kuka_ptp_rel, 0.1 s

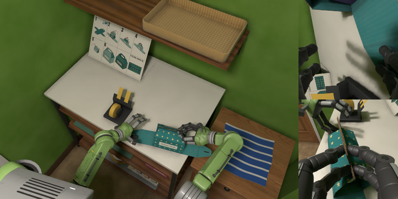R joints 12 37 36 22 110 -131 45, 644 -94 138, -2 89 -46, 100 3 1, 0, tips 18 -10 143, 18 4 143, -18 14 142, -18 -1 142. L joints -3 -23 45 92 29 -70 8, 604 131 64, 80 -19 -57, -56 14 -82, 99, tips 18 57 147, 18 -58 147, -18 -58 147, -18 58 147. Torso joints 610. Base. Camera 78 -238 1232, 50 28 -82, 48 -88 -1

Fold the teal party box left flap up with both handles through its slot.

L: PTP_REL {A1 -0.30, A2 -0.29, A3 0.07, A4 0.27, A5 -0.63, A6 0.05, A7 0.67}
L: GRIP(99.3)
